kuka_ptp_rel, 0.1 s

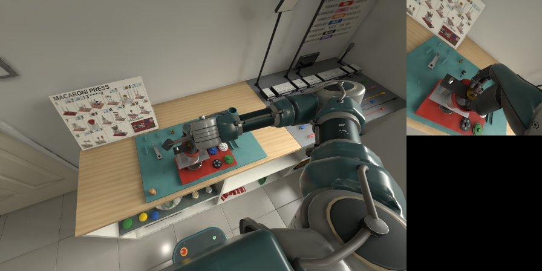R joints 73 53 -98 132 30 -77 88, 440 -100 234, 0 2 -100, 100 1 0, 23, tips 15 26 125, 24 65 125, 6 64 125, -10 42 56, -22 42 51. Torso joints 852. Base. Camera 120 -30 762, 53 -20 -83, -36 -93 0

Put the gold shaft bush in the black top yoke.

GRIP(27.3)
SET_thumb({thumb_x 0.0, thumb_y -1.5, thumb_z -0.1})
SET_index({index_x 0.0, index_y 1.6, index_z 0.0})
